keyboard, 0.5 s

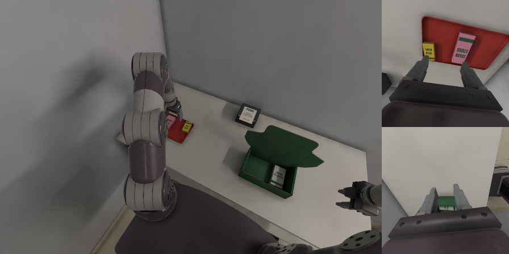R 578 674 144, 10 98 18, -46 21 -87, 40. L -96 712 587, 7 99 11, -88 1 47, 78. Base. Head 29 54. Camera 844, 0 81 58, 100 0 0

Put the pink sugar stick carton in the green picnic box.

R> a1 w1 L> a47 f49 w34 k1 j1
